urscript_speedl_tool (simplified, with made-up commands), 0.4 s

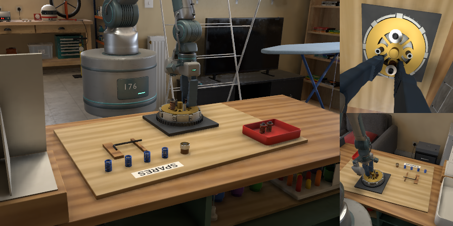R 66 348 1165, 2 100 -5, -35 6 93, 30. Base. Camera 431, 0 32 95, 100 -1 0

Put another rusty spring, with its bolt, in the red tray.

speedl(in_tool([0.001, 0.000, 0.001, 0.00, 0.00, 0.00]), a=5)
rq_move(255)
set_base([0.000, 0.000, 0.000])
